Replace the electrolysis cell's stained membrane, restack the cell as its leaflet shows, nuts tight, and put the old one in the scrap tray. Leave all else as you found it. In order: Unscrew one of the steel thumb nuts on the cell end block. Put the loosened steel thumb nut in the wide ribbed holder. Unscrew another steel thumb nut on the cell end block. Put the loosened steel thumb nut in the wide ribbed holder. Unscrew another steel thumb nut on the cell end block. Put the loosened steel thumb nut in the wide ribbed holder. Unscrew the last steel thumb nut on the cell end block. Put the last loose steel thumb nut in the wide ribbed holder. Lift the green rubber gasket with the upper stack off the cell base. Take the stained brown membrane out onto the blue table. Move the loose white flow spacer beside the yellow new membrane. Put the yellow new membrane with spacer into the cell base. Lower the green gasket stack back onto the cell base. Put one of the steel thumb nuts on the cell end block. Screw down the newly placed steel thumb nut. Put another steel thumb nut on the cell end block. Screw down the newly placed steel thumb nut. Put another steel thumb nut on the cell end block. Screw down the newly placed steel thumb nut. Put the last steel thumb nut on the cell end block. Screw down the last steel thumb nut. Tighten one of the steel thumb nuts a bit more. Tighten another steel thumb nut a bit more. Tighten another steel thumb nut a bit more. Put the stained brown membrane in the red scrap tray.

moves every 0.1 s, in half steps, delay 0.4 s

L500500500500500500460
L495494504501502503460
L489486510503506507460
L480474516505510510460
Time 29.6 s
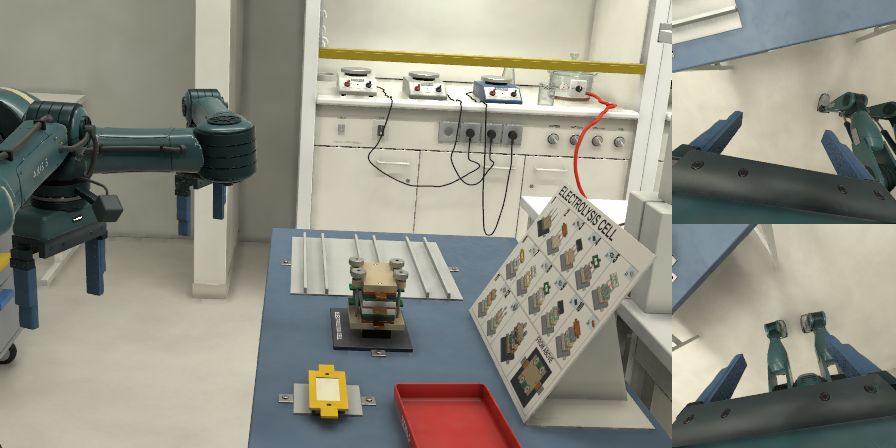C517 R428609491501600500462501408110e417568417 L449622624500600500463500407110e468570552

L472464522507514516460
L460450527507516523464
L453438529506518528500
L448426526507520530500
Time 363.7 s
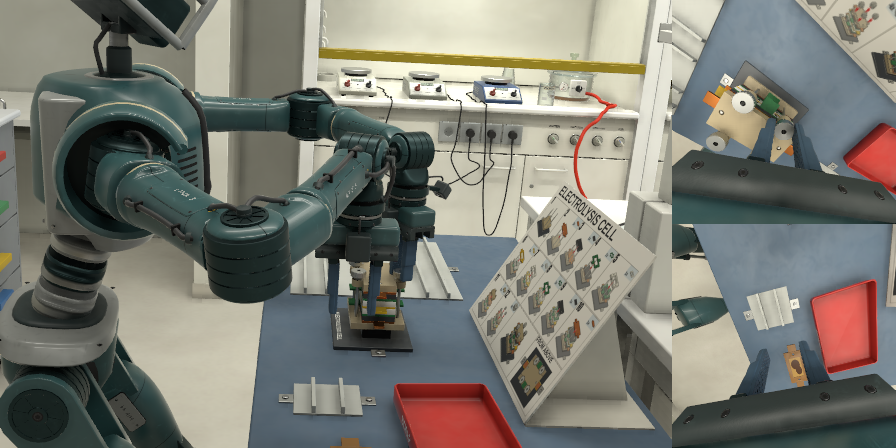C517 R516620526500600500600500502042e485577458 L538630593501600500533500406025e495574655

L502500501498592499500
L502500501500546500500
L502500501500514500500
hold
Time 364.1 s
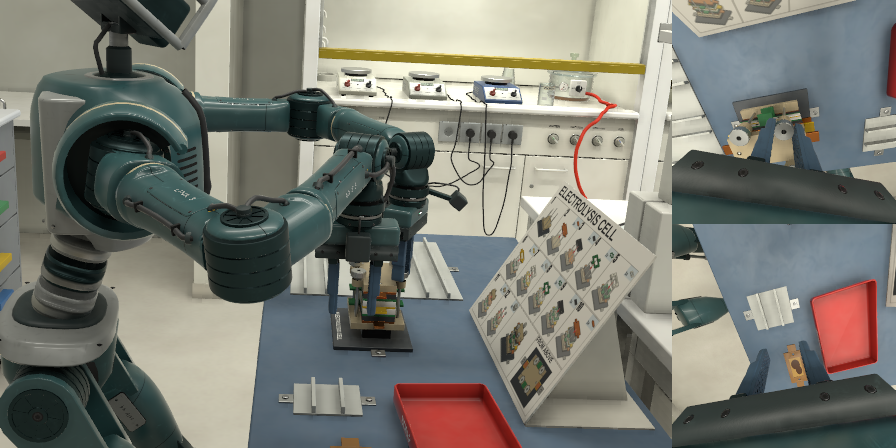C517 R516620526500600500600500502042e485577458 L538630593501600500451501413025e495574655

hold
L502500501500498500514
L502500501500498500509
hold
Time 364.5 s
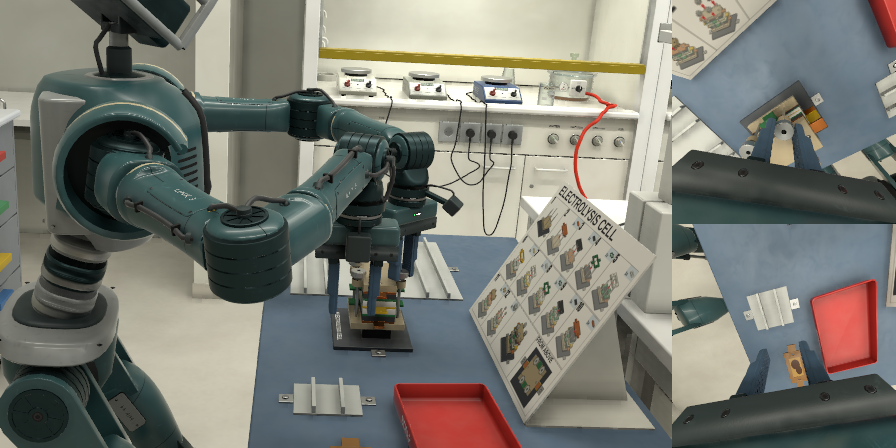C517 R516620526500600500600500502042e485577458 L538630593501600500426501432025e495574655

hold
L499500497500474500500
L500500500500430500500
L500500500500396500500
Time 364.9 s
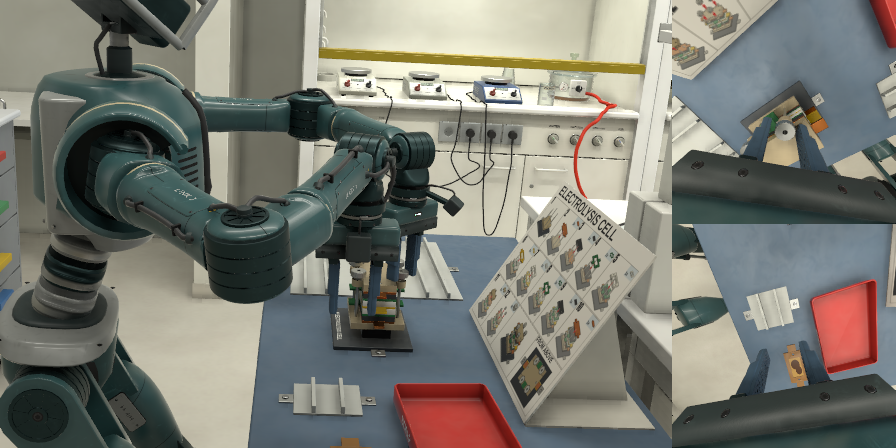C517 R516620526500600500600500502042e485577458 L539630593501600500427501432033e495574655

L500500500500386500500
L500500500500384500500
L500500500500384500500
L500500500500382500500
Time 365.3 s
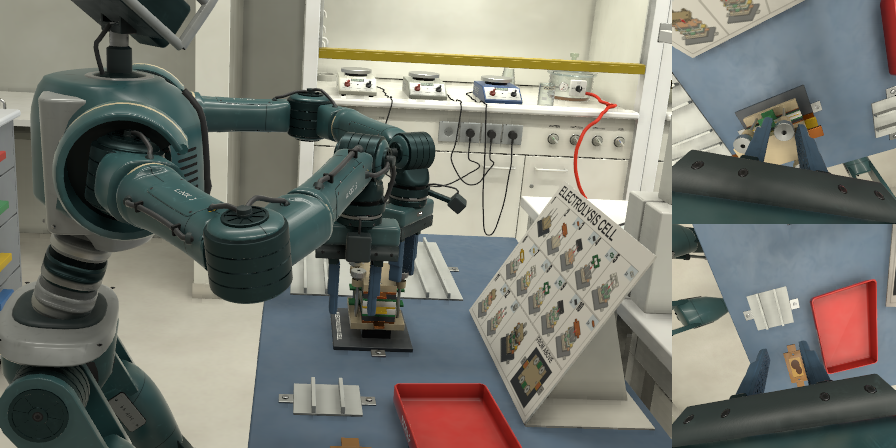C517 R516620526500600500600500502042e485577458 L539630593501600500452500412034e495574655

L500500500500382500500
L500500500500382500500
L500500500500384500500e501494503
L500500500500384500500
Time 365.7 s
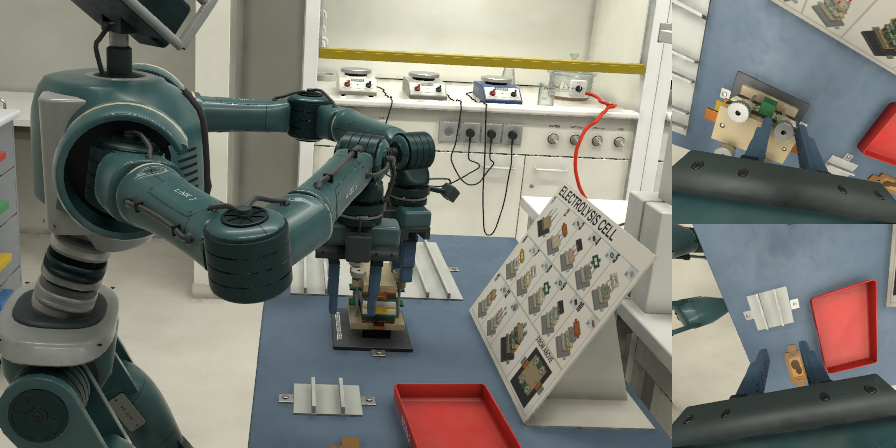C517 R516620526500600500600500502042e485577458 L539630593501600500533500405034e495574655

L500498500500384500500
L500500500502382501500
L500500500502382501500
L500500500500384500500
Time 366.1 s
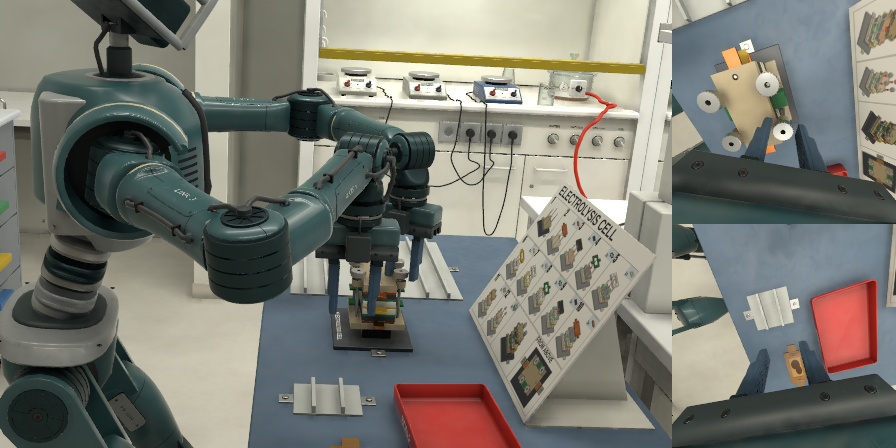C517 R516620526500600500600500502042e485577458 L539630593501600500592499461034e495574655

L500500500500384500500
L500500500500382500500
L498502499500382500500
L500500500500384500500
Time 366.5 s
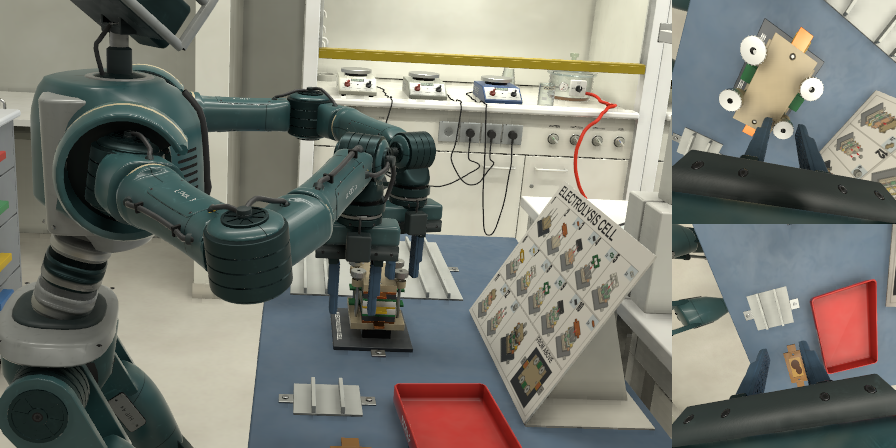C517 R516620526500600500600500502042e485577458 L539630593500600500590500543034e495574655

L500500500502384501500
L500500500502382501500
L500500500500382500500
L500500500500384500500
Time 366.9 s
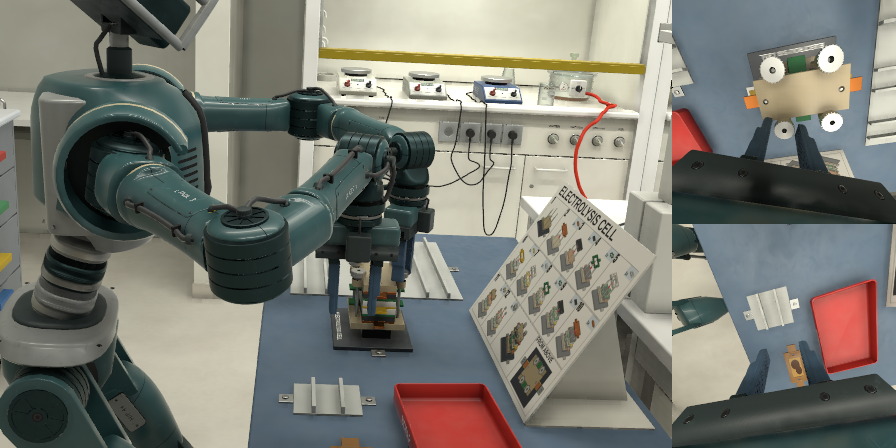C517 R516620526500600500600500502042e485577458 L538630593501600499528500596034e495574655

L500500500500384500500
L500500500502382501500
L500500500500382500500e500492500
L500500500500384500500
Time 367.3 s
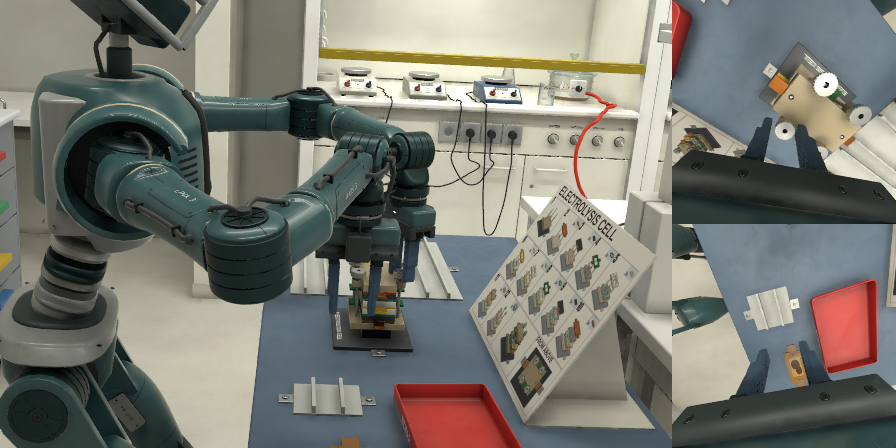C517 R516620526500600500600500502042e485577458 L539630593501600499447501585034e495574655

L499500502500384500500
L500500500500408500500
L500500500500452500500
hold
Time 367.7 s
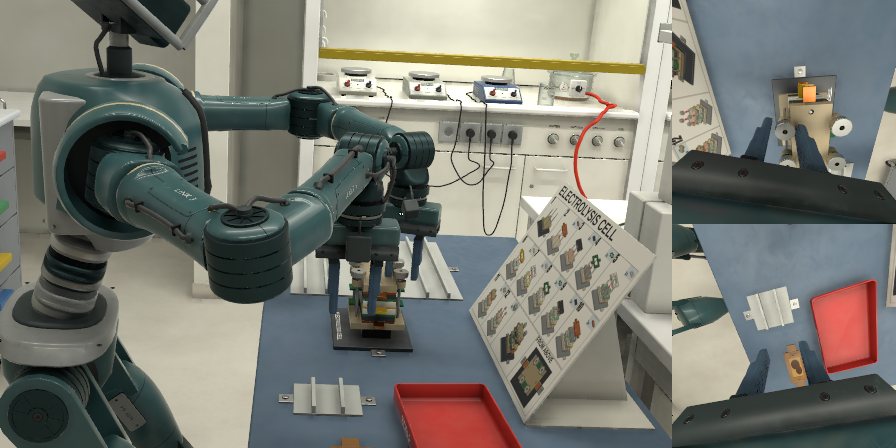C517 R516620526500600500600500502042e485577458 L539630593501600500402501518034e495573655

hold
L500500500500500500467
hold
hold
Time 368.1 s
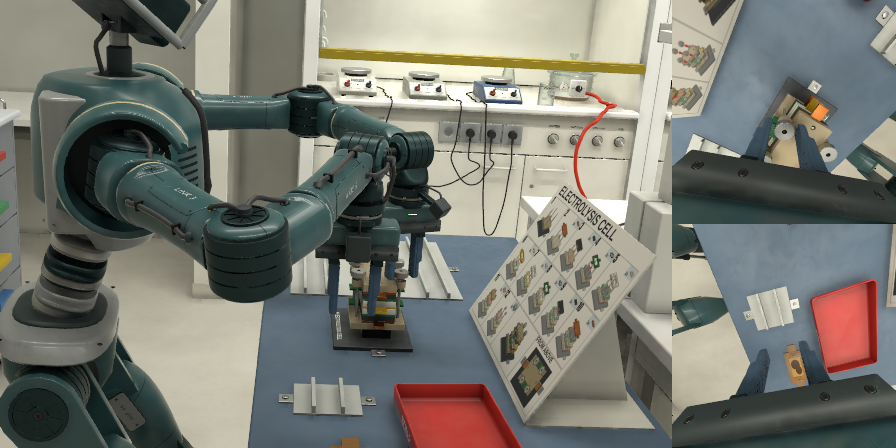C517 R516620526500600500600500502042e485577458 L538630593501600500406501466034e495573655

hold
L502500501500508500500
L503500499500548500500
L503500499500590500500
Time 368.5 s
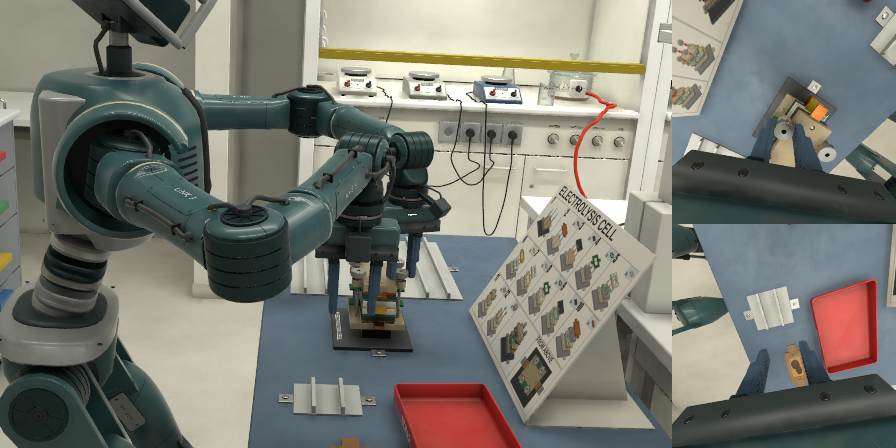C517 R516620526500600500600500502042e485577458 L538630593501600500406501466025e495573655

L503500499500612500500
L502500501500618500500
L502500501500618500500
L503500499500618500500
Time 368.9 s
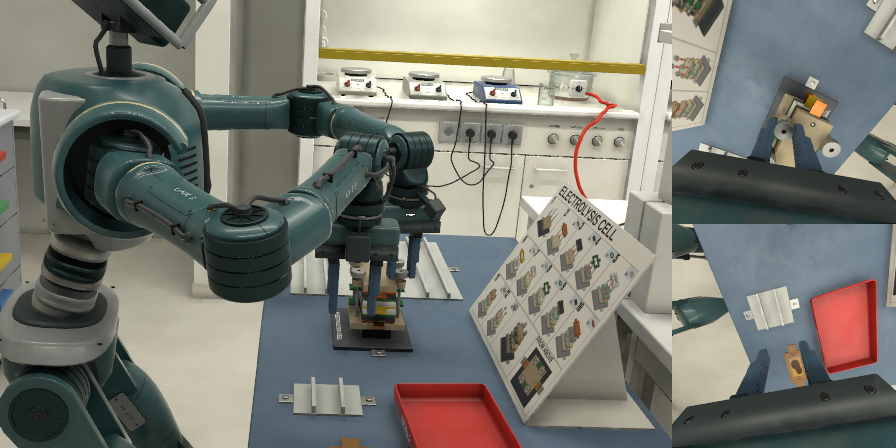C517 R516620526500600500600500502042e485577458 L538630593501600500401501487025e495573655

L503500499500618500500
L503500499500618500500
L503500499500618500500
L503500499500618500500
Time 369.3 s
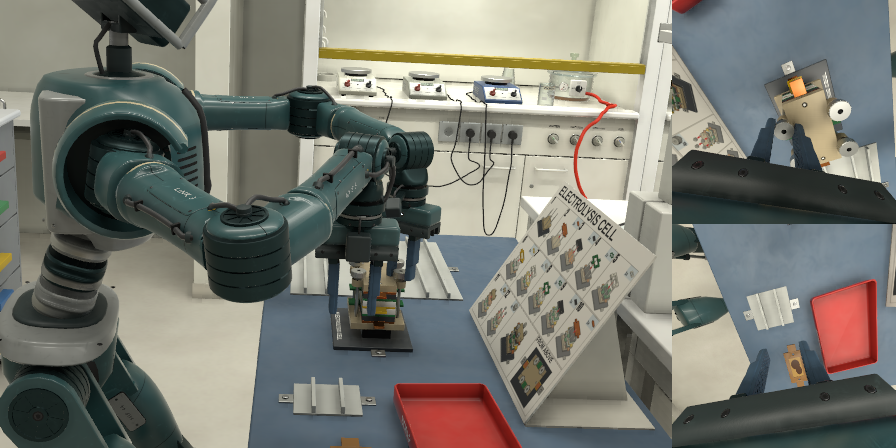C517 R516620526500600500600500502042e485577458 L538630593501600500423501564025e495573655

L503500499500618500500
L503500499500618500500
L503500499500618500500
L503500499500620500500
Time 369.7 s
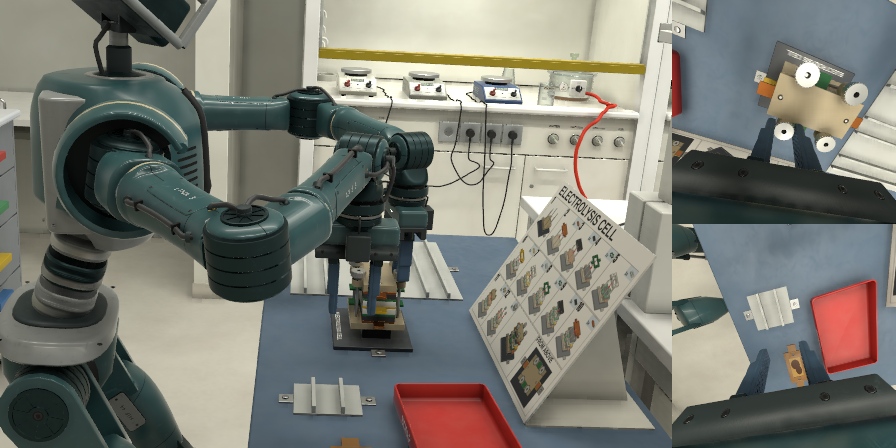C517 R516620526500600500600500502042e485577458 L538630593501600500496500600025e495573655

L503500499500620500500
L503500499500618500500
L503500499499618502500
L503500499499618502500
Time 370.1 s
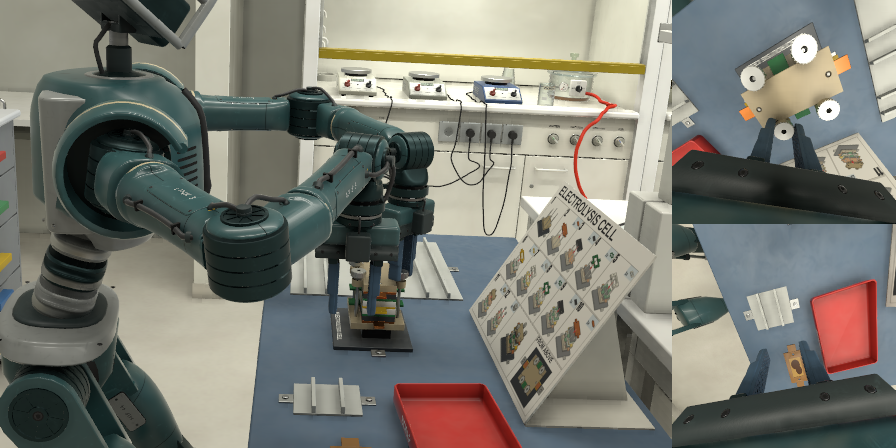C517 R516620526500600500600500502042e485577458 L538630593501600500572499569025e495574655

L503500499499618502500
L503500499500618500500
L501500498500618500500
L501500498500618500500
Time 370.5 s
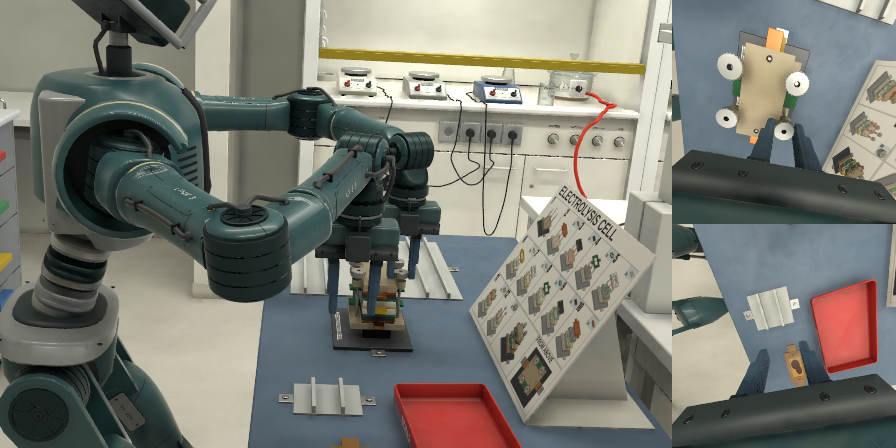C517 R516620526500600500600500502042e485577458 L538630593501600500600499492025e495574655

L503500499500620500500
L503500499499620502500
L503500499499618502500
L503500499500618500500
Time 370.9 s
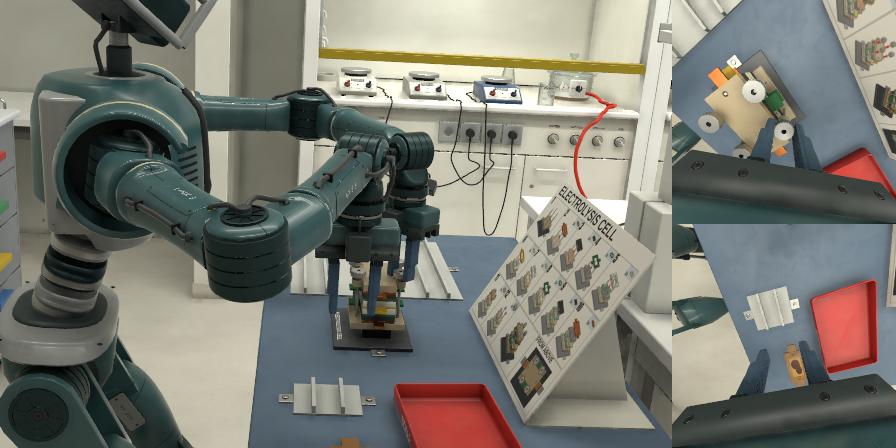C517 R516620526500600500600500502042e485577458 L538630593501600500561500421025e495574655

L503500499498618499500
L503500499498610499500
L503500499498572499500
hold
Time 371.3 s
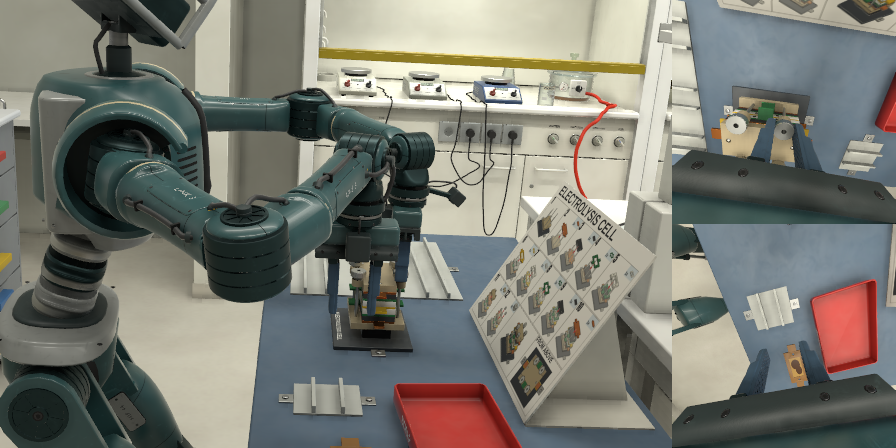C517 R516620526500600500600500502042e485577458 L538630593500600500482500402025e495574655

L502500501498506499500
hold
hold
L502500501500500500515
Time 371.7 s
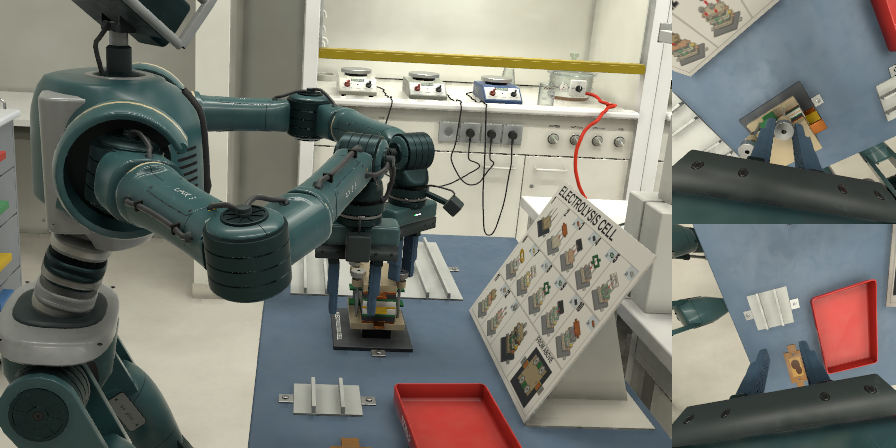C517 R516620526500600500600500502042e485577458 L538630593501600500428501431025e495574655

L503500499500500500508
hold
hold
L498500499500494500500
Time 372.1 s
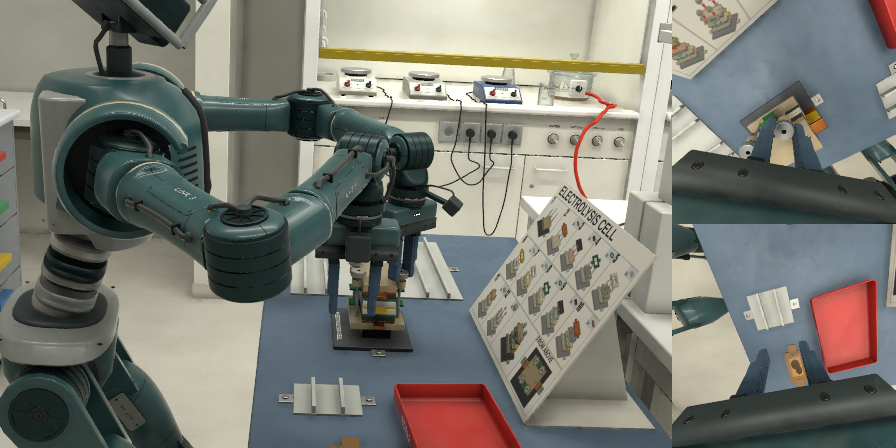C517 R516620526500600500600500502042e485577458 L538630593501600500427501432025e495574655

L499500502500454500500
L499500502500412500500
L500500500500388500500
L500500500500384500500
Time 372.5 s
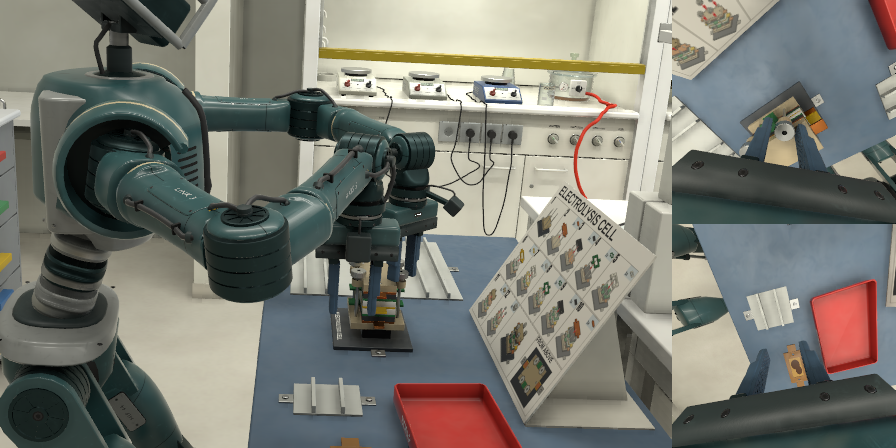C517 R516620526500600500600500502042e485577458 L539630593501600500427501431033e495574655

L500500500500384500500
L500500500500384500500
L500500500500384500500
L500500500500384500500
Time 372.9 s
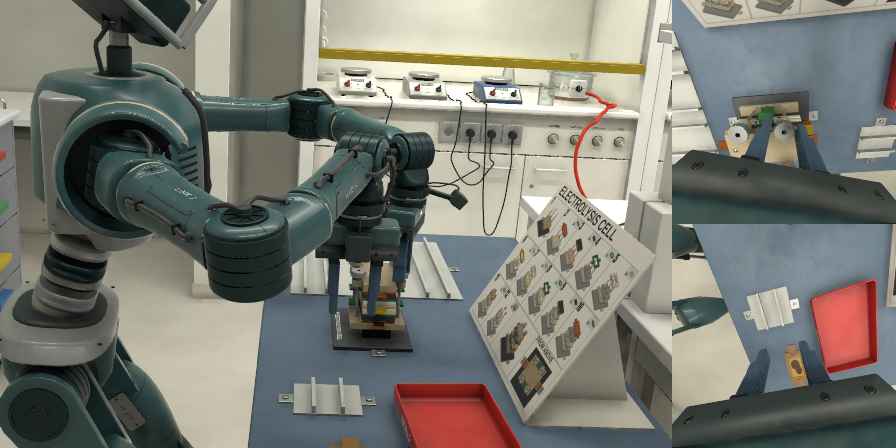C517 R516620526500600500600500502042e485577458 L539631593501600500481500402033e495574655

L500500500500384500500
L500500500500384500500
L500500500500384500500e501494503
L500500500500384500500
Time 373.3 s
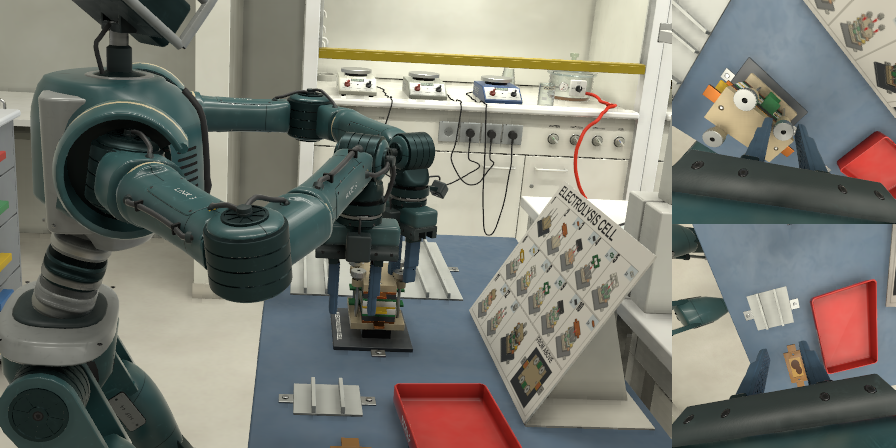C517 R516620526500600500600500502042e485577458 L539630593501600500560500420033e495574655

L500500500500384500500
L500500500500384500500
L500500500500384500500
L500500500500384500500
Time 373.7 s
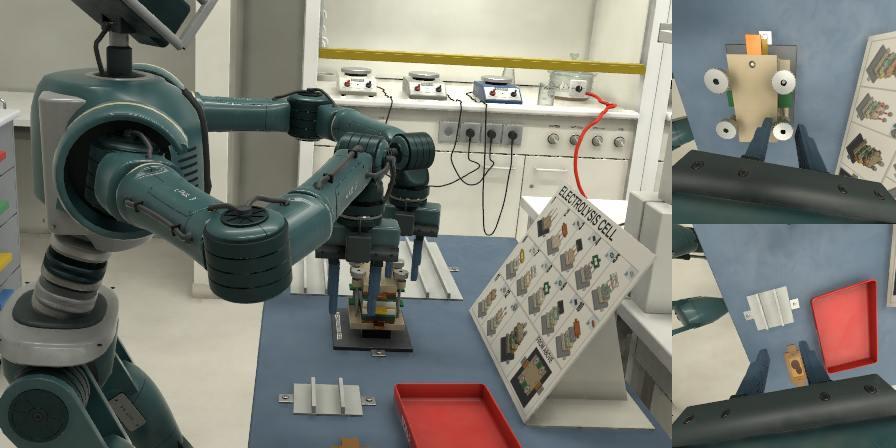C517 R516620526500600500600500502042e485577458 L539631593501600500600499490033e495574655

L500500500500384500500
L500500500502384501500
L498500499502384501500
L498500499500384500500
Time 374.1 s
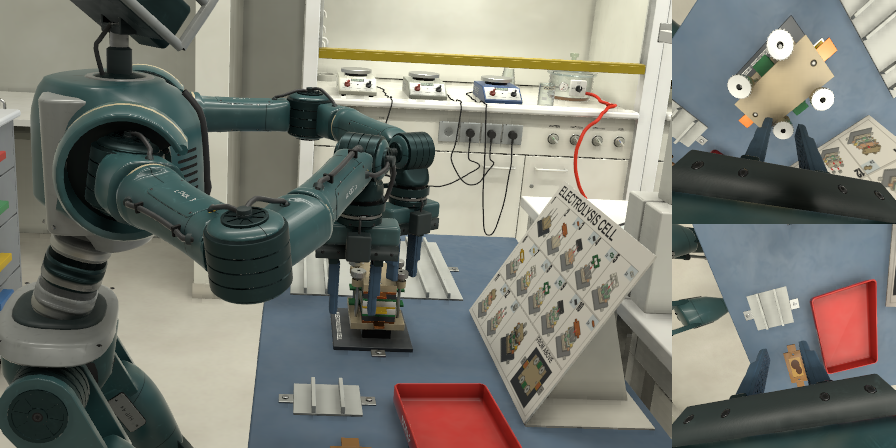C517 R516620526500600500600500502042e485577458 L539630593501600499574500567033e495574655

L500500500500384500500
L502500501500384500500
L500500500500384500500
L500500500500384500500
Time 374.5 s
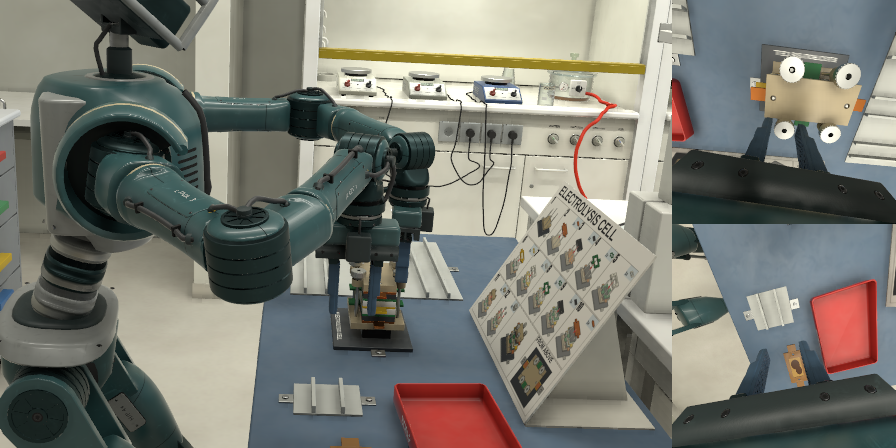C517 R516620526500600500600500502042e485577458 L538630593501600500500500600033e495574655

L500500500500384500500
Re500500500 L500500500500384500500e501492498
L500500500500384500500
L500500500500392500500
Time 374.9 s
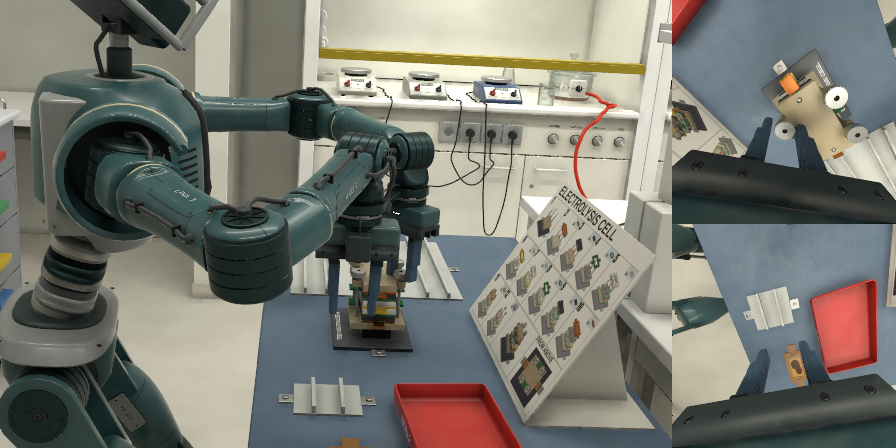C517 R516620526500600500600500502042e485577458 L538630593501600500426501567033e495574655

L500500500500430500500
hold
hold
hold
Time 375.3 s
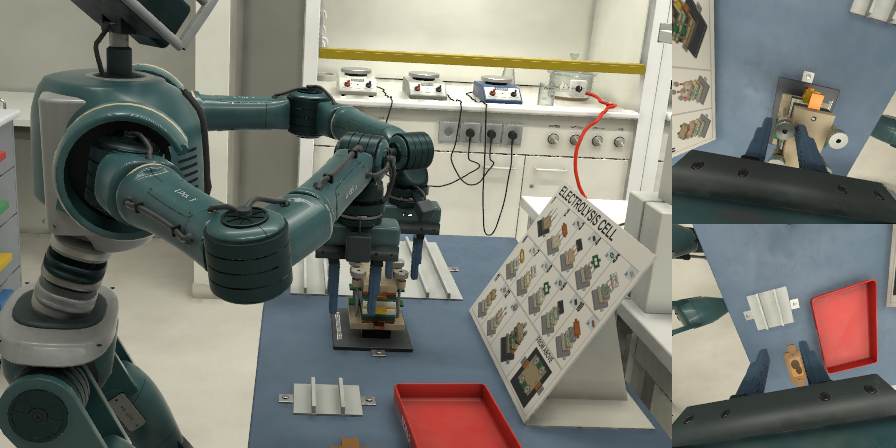C517 R516620526500600500600500502042e485577458 L538630593501600500400501491033e495573655

L500500500500500500467
hold
hold
hold
L503500499500524500500
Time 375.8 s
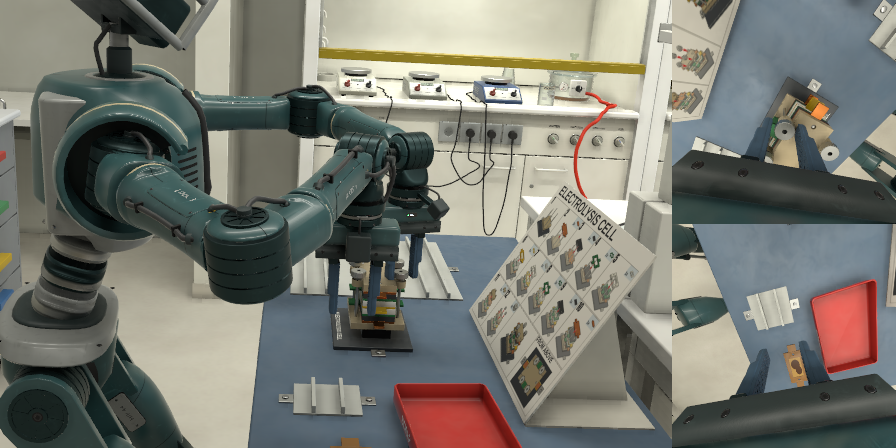C517 R516620526500600500600500502042e485577458 L538630593501600500405501470033e495573655

L503500499500570500500
L503500499500604500500
L503500499500616500500
L503500499500616500500
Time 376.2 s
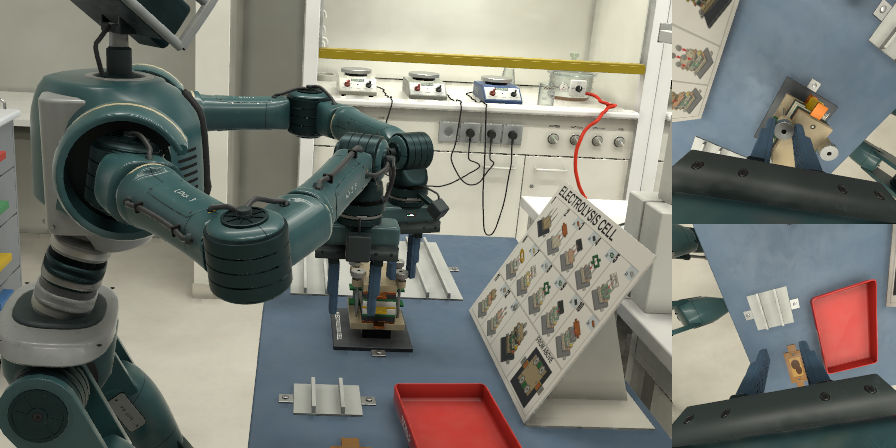C517 R516620526500600500600500502042e485577458 L538630593501600500405501470025e495573655

L503500499500616500500
L503500499500618500500
L503500499500618500500
L503500499500618500500
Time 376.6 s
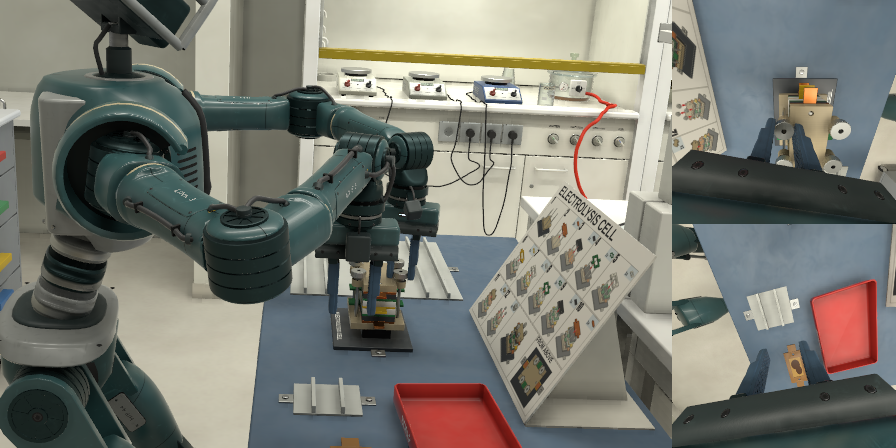C517 R516620526500600500600500502042e485577458 L538630593501600500405501531025e495573655

L503500499500618500500
L503500499500618500500
L503500499500618500500
L503500499500618500500
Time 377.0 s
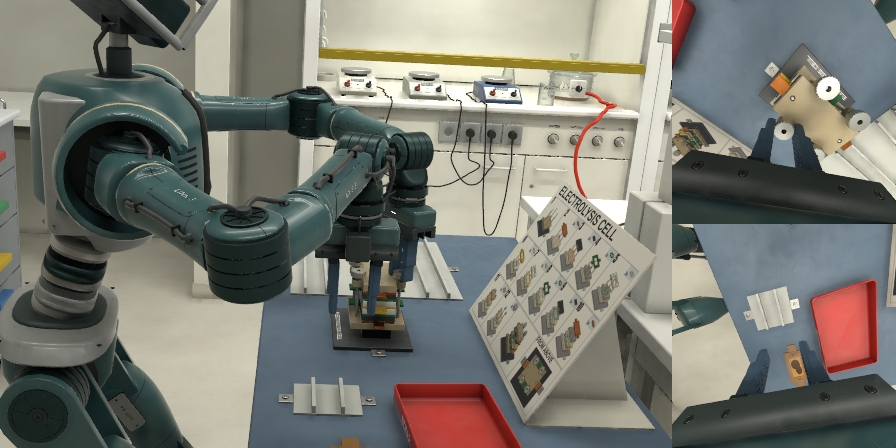C517 R516620526500600500600500502042e485577458 L538631593501600500459501591025e495573655

L503500499500618500500
L503500499500618500500
L503500499500618500500
L503500499500618500500
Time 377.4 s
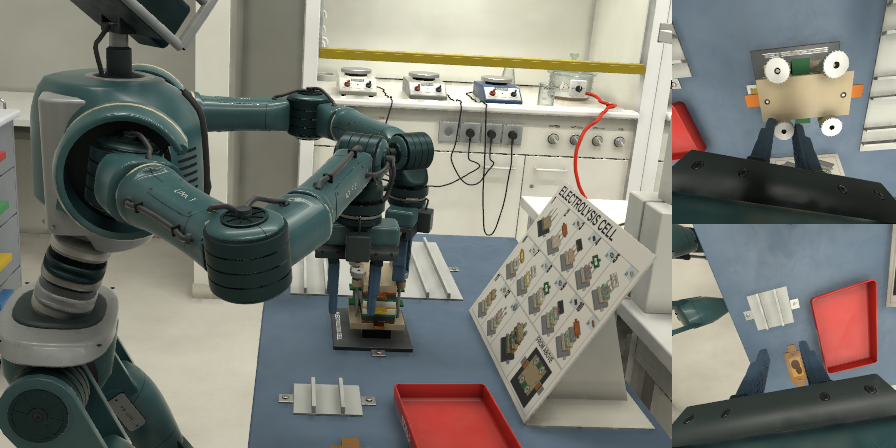C517 R516620526500600500600500502042e485577458 L538631593501600500540500592025e495574655

L503500499500616500500
L503500499500616500500
L503500499500618500500
L503500499500618500500
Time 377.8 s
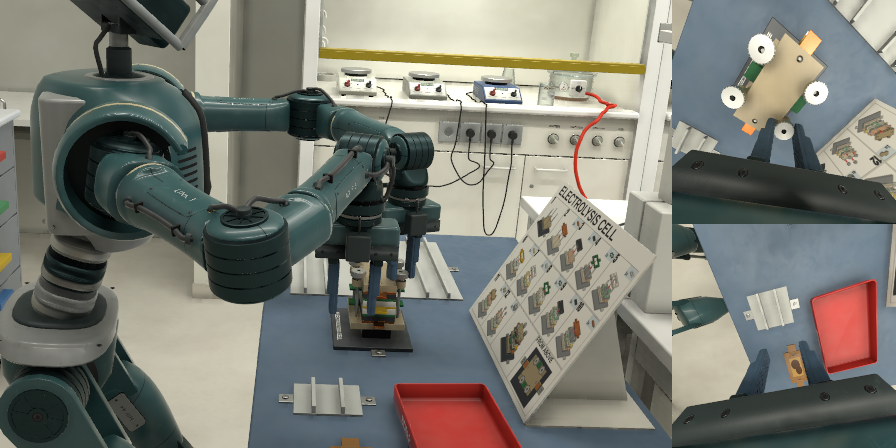C517 R516620526500600500600500502042e485577458 L538631593501600500595499532025e495574655

L503500499500618500500
L503500499500618500500
L503500499500618500500
L503500499500618500500
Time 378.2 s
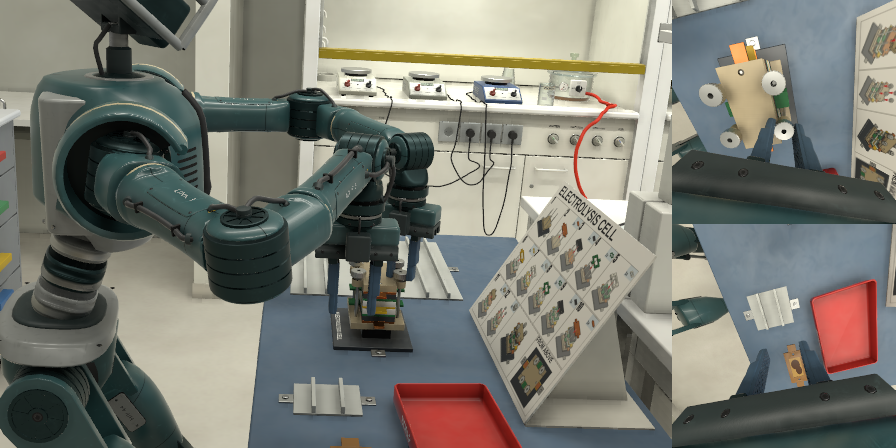C517 R516620526500600500600500502042e485577458 L538631593501600500587499451025e495574655

L503500499500618500500
L503500499500618500500
L503500499500618500500
L503500499500592500500
